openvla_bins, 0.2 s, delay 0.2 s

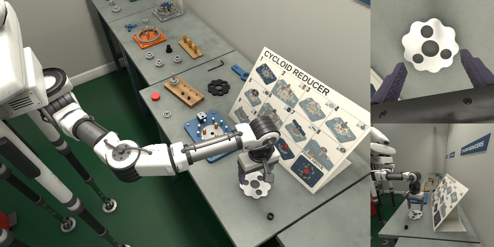R 222 166 860, 9 65 76, -94 30 -14, 82. Base. Camera 846, -9 -63 -77

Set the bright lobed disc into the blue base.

128 129 128 129 129 128 254 128 128 128
